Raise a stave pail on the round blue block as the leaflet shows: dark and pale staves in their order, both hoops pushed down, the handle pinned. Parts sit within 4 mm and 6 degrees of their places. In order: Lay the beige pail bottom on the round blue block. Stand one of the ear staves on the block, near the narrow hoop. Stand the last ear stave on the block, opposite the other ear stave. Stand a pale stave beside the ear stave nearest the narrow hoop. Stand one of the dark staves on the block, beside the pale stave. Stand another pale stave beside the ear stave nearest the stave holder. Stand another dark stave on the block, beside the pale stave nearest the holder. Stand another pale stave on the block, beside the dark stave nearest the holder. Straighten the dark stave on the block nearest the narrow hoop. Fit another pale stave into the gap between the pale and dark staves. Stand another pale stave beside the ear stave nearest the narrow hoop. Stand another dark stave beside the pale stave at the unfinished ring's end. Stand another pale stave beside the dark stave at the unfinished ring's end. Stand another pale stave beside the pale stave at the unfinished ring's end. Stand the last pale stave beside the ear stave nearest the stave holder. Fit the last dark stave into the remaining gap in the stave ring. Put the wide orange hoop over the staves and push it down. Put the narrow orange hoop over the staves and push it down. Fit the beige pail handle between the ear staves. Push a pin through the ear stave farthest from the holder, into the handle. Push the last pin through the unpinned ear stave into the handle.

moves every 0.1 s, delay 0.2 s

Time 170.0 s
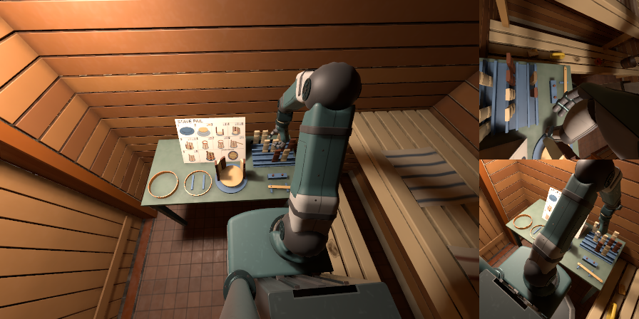C558 R550669388457585530555551435030t515525624i524570626m507569625e548549320 E496558

R546501531495524497500
R545505531495523497500
R543515529496521497500
R538527526496519497500
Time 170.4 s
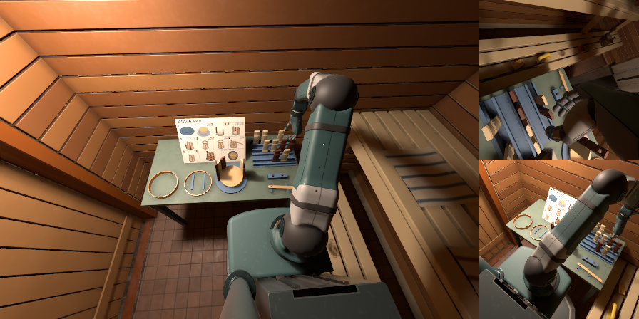C558 R571669401473589536528543414030t515525624i524570626m507569625e557561330 E496558

R527539519497513498500
R516546512499508499500
R507538506500504499500
R501525502
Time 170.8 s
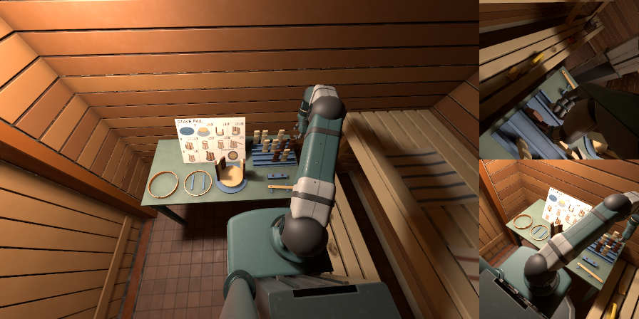C558 R586683411484592535507537407030t515525624i524570626m507569625e566582341 E496558

R499512500
hold
hold
hold
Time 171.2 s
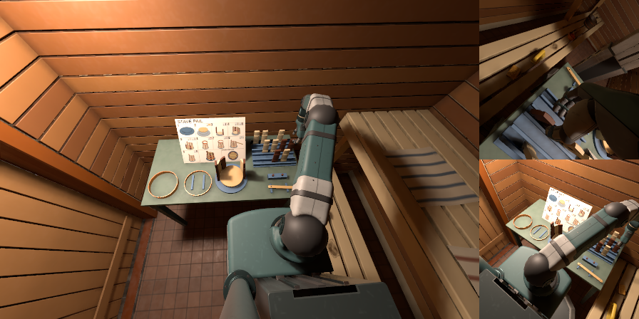C558 R588692412486592536505537407030t515525624i524570626m507569625e568592344 E496558

R500509500
R500519500
R500523500
R500521500
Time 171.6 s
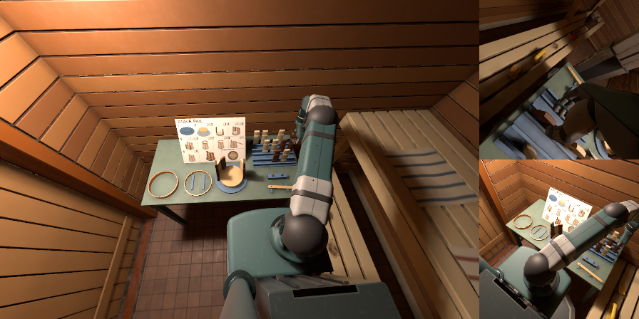C558 R588695412486592536506537407030t515525624i524570626m507569625e568593344 E496558

R500513500
R500504500
hold
Rt500505500i500494500m500495500
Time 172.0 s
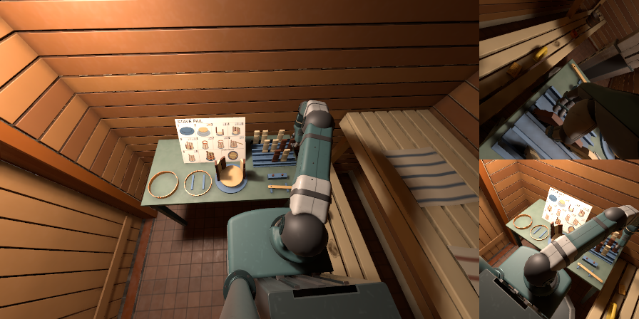C558 R588702412486592536506537407030t515525624i524570626m507569625e568599345 E496558

hold
Rt500505500i500494500m500495500
Rt500505500i500493500m500494500
Rt500504500i500494500m500494500
Rt500504500i500493500m500494500
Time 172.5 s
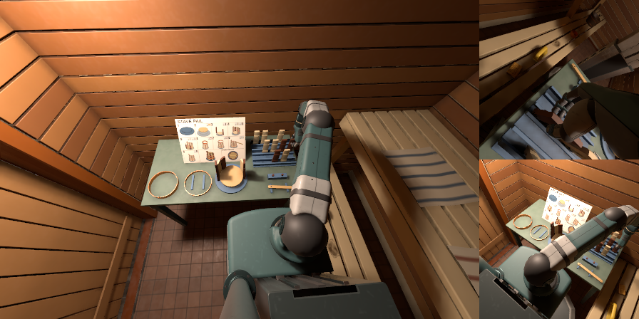C558 R588702412486592536506537407020t515529624i524564626m507564625e568599345 E496558

Rt500505500i500493500m500494500
Rt500501499i500497499m500499499
Rt500506498i499497498m499498498
Rt501512496i499495497m499496497
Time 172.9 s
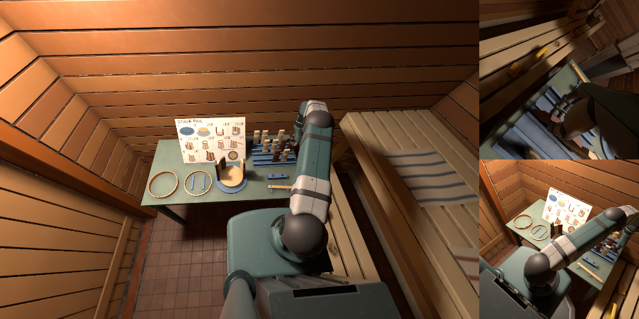C558 R588702412486592536506537407011t515531625i524557627m507558626e568599345 E496558

Rt501515495i498493497m499494497
Rt501513496m500495498
hold
hold
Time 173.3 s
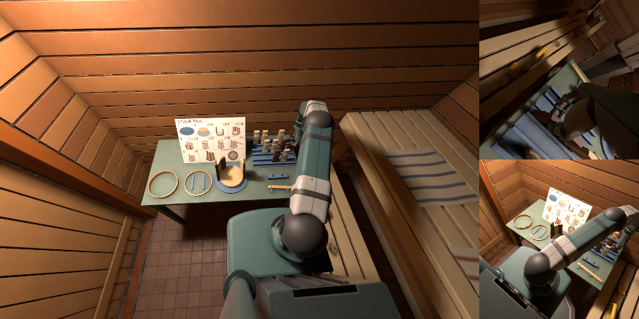C558 R588702412486592536506537407009t515533624i524557625m506558625e568599345 E496558

R500492500
R500483499
R501473494
R501465490500501500500
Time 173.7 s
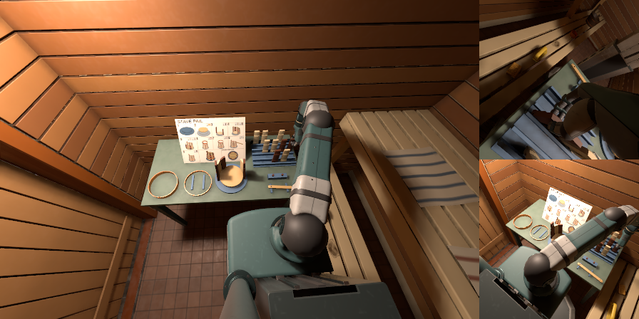C558 R587701412486592536506537407009t515534624i524557625m507558625e568598345 E496558

R501456489
R501449490
R500443494500500500500
R499439498500499500500
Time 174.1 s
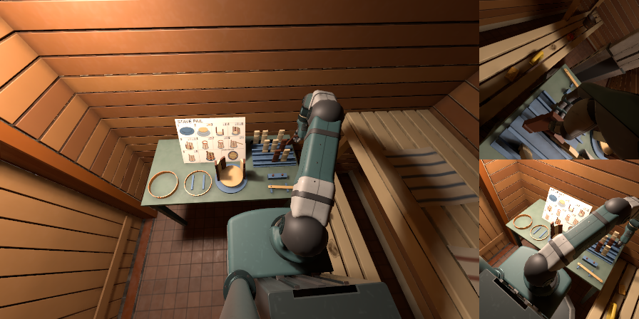C558 R588683408486592536505537407007t515535624i523557625m507557625e567579339 E496558

R493439499500494502500
R485444498501486503500
R474459496503475505500
R464476494504466507500
